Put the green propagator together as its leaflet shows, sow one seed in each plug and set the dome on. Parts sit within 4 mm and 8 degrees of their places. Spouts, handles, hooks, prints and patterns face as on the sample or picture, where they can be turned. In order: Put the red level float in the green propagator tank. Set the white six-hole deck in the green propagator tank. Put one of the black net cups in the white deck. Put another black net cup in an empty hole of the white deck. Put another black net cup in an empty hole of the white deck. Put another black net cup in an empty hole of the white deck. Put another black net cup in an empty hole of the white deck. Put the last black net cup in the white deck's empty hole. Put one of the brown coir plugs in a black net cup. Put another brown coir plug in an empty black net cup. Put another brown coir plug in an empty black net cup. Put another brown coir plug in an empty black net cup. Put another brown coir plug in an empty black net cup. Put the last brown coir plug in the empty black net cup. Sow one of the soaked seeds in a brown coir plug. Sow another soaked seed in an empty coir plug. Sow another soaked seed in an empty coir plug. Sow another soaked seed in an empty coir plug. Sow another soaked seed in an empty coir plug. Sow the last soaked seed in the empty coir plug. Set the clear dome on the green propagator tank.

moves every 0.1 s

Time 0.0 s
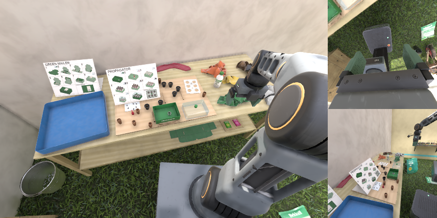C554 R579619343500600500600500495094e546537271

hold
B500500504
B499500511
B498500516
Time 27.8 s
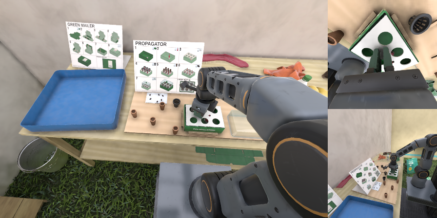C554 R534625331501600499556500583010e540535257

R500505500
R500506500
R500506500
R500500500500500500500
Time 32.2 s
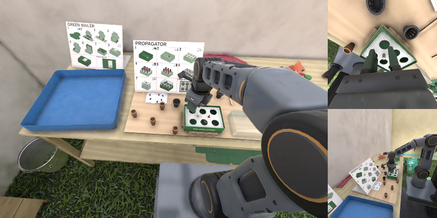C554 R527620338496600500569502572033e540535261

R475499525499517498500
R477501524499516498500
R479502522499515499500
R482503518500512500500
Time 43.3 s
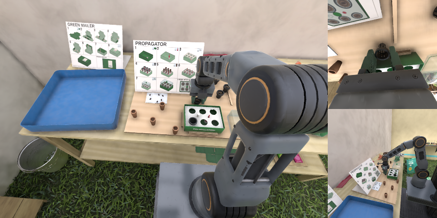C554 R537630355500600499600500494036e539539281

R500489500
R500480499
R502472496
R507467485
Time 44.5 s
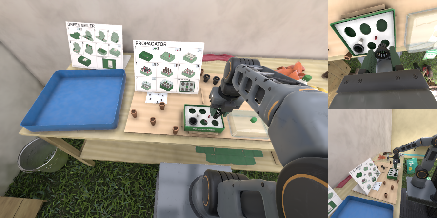C554 R550614325500600500600500494036e538536245

R503510494
hold
R500502500
hold
hold
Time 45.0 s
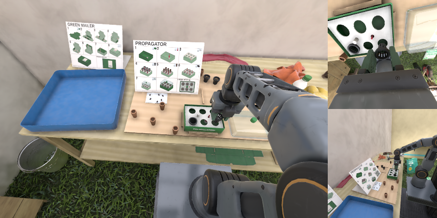C554 R551617323500600499600500494036e538536245

hold
R500509500
R500518500
R500522499
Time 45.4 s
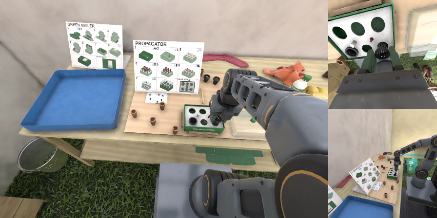C554 R551620323500600499600500494036e538536247

R500519500
R500515500
R500510500500500500504
R500505500
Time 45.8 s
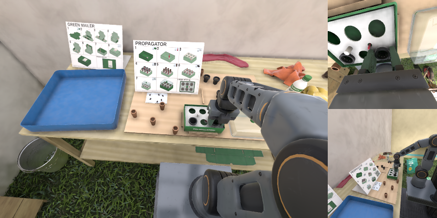C554 R551628323500600499600500494036e539536250

R500502500
hold
hold
hold
R500498500
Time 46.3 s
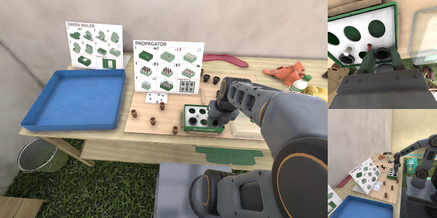C554 R551628323500600499600500494040e539536250

R500494500
R501489501
R504483508
R507479518500500500507
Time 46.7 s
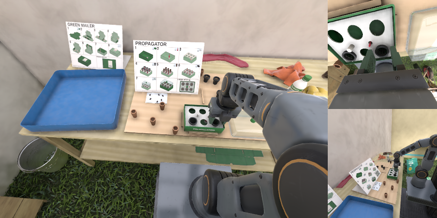C554 R551623325500600500600500494040e539536249

R512483533
R517490545
R519496550
R519499550
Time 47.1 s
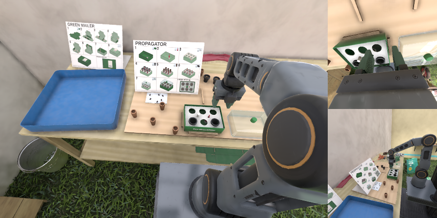C554 R558618342500600499600500494047e542536265

R519501550
R518503547
R516506540
R512508531
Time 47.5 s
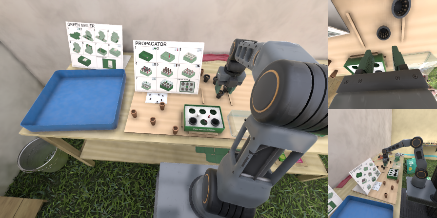C554 R566619362500600499600500494047e547540284

R507510519
R503510509
R501506503
hold
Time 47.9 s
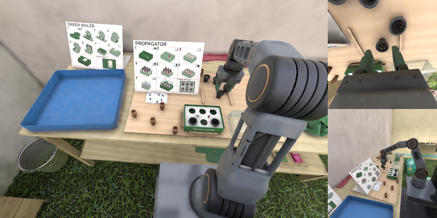C554 R568623367500600499600500494047e548543290

hold
R500500500
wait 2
R500507500500500500497
R500513500
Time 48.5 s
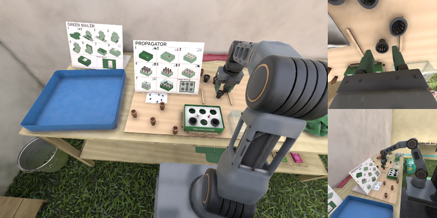C554 R568625367500600500600500494046e548543291

R500514500
R500512500
R500510500
R500507500
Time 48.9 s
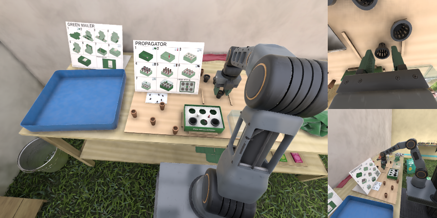C554 R568630367500600499600500494044e549544292

hold
R500501500
R500500500500500500497
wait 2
R500500500500500500496
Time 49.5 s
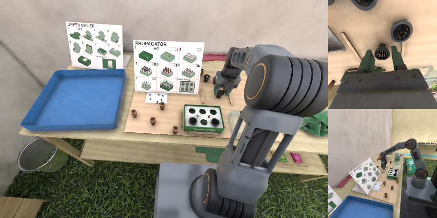C554 R568630367500600500600500494044e549544293

hold
R500500500500500500497
hold
R500500500500500500497
hold
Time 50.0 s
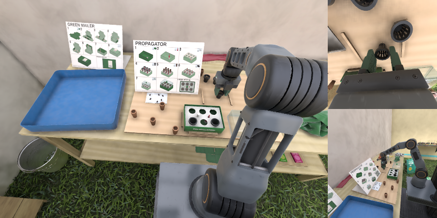C554 R568631367500600500600500494036e549544293

hold
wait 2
R500495500
R499489500
R498479498
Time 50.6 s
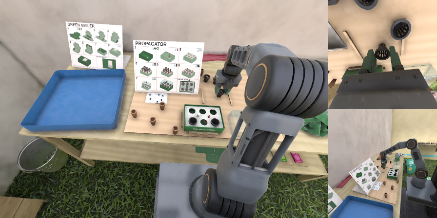C554 R567627367500600499600500494036e549543292

R496471494
R489467482
R481469471
R476477462
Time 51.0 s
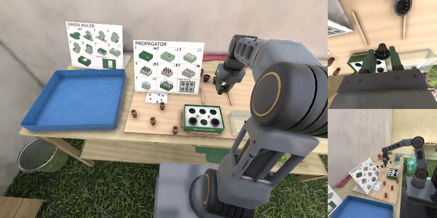C554 R561614358500600500600500494036e545539281

R473488458
R471496455
R470499455
R471501456
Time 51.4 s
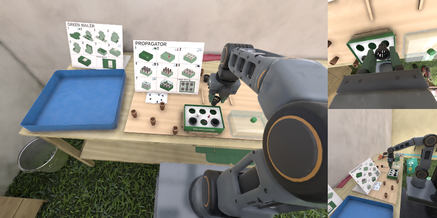C554 R549612339500600500600500494036e541535261

R473503459
R477506465
R482509472
R489511483
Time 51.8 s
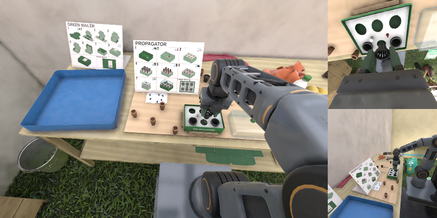C554 R541614326500600500600500494036e540536245

R495510492
R499506498
R500502500
hold
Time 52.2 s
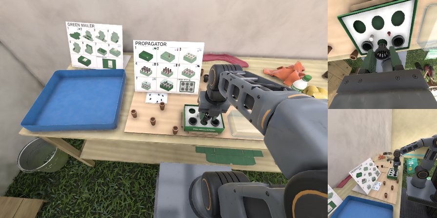C554 R539617324500600500600500494036e540537244

hold
hold
R500508500
R500516500
R500519500
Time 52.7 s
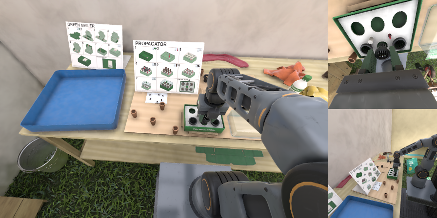C554 R539621324500600499600500494036e540536246

R500516500
R500513500
R499509500500500500505
hold
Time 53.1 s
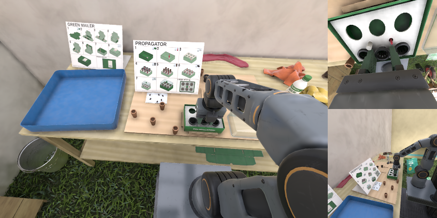C554 R539626324500600499600500494036e540536249

R500501500
hold
hold
hold
hold
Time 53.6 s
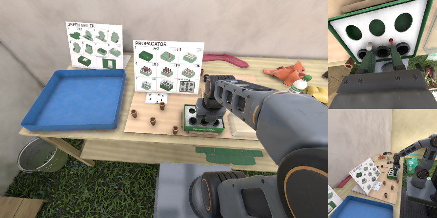C554 R539626324500600499600500494041e540536249

R500495500
R501489501
R507486508
R513487517500500500506
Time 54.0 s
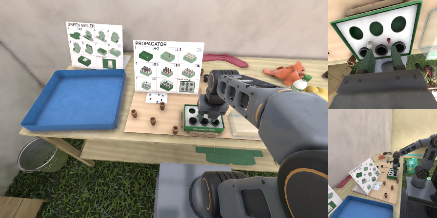C554 R540622325500600500600500494041e540536249

R520491528
R527495537
R530498541
R530499541
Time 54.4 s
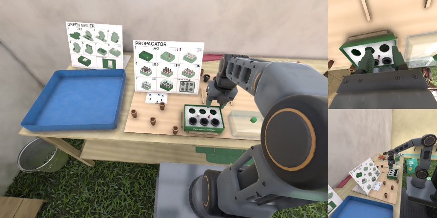C554 R553620342499600499600500494047e541535263

R530500541
R531501541
R530501541
R530500541
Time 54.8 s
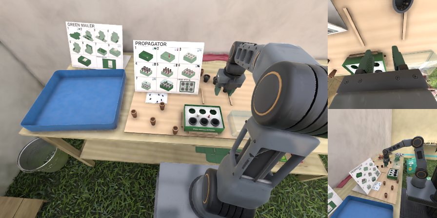C554 R566620360499600499600501494047e546539281

R529501539
R527502536
R522503531
R517505525
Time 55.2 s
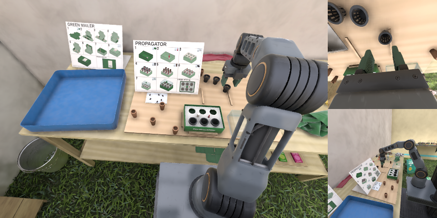C554 R576621373499600499600500494047e552546296

R511506515
R505507507
R501505503
R500502501
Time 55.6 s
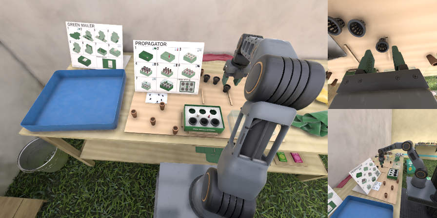C554 R579623378500600499600500494047e554549300

hold
hold
hold
R500509500500500500497
R500517500
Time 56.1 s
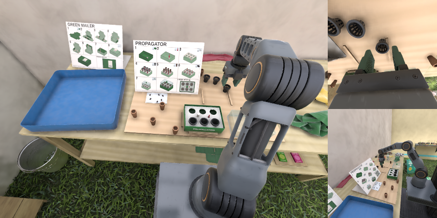C554 R579625378500600499600500494047e554549301

R500518501
R500513500
R500507500
hold
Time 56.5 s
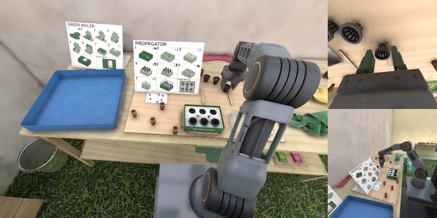C554 R579631378500600499600500494044e554550302

hold
R500500500500500500497
R500500500500500500496
R500500500500500500497
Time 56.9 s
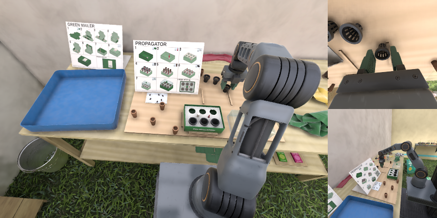C554 R579631378500600499600500494040e554550302

hold
R500500500500500500497
hold
R500500500500500500497
hold
hold
R500500500500500500496
R500500500500500500508
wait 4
R500495500
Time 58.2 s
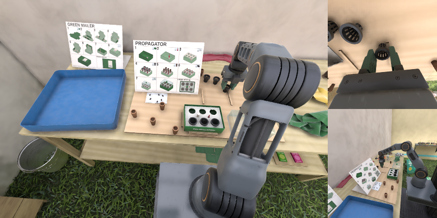C554 R579631378500600499600500494035e554550302

R500489500
R498480497
R495474493
R488472482
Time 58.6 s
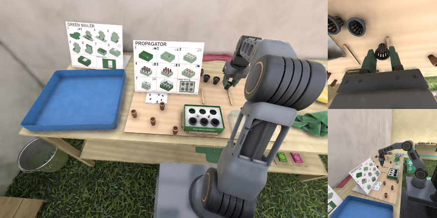C554 R578623376500600500600500494035e553548299

R481476471
R476483463
R474491460
R472496459
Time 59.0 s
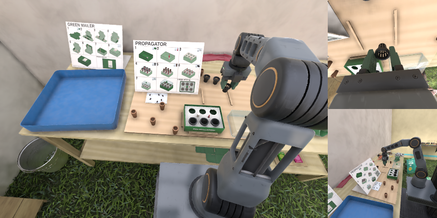C554 R570615364500600500600500494035e547540283

R473499459
R474501461
R476501464
R479502469
